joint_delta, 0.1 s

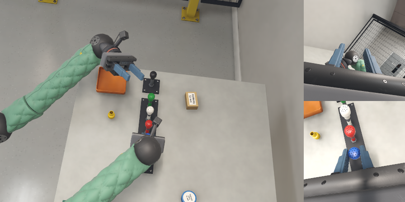R joints 67 -8 -48 44 -114 71 -43, 1015 276 99, 12 61 -79, 98 -19 1, 27. L joints 42 11 21 82 -85 77 -31, 954 380 330, 49 -82 29, -83 -34 44, 46. Torso joints 696. Camera 858 -326 1350, 12 51 -85, 99 -7 10

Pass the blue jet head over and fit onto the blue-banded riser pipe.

R496498498492500492492473 L500500500499500500499500
